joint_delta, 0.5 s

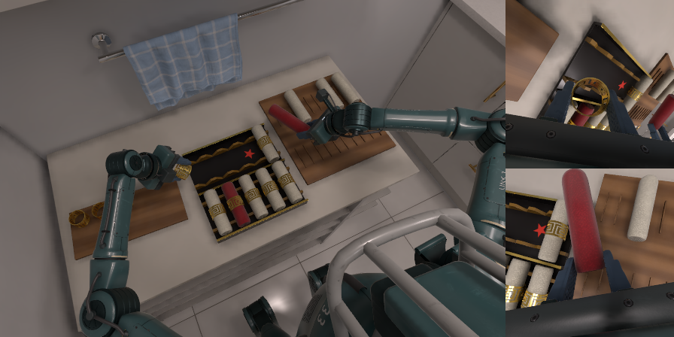R joints 103 54 -111 107 -106 48 36, 554 -202 124, 53 24 -82, 42 -91 0, 38. L joints 74 39 -66 70 97 -77 -132, 598 186 117, 14 -51 -85, 33 -78 53, 45. Torso joints 321. Base. Camera 168 171 893, 40 -20 -90, -44 -90 0

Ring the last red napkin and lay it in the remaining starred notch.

R505455516578520497463489 L474413553372634446499489 T502 B500500500
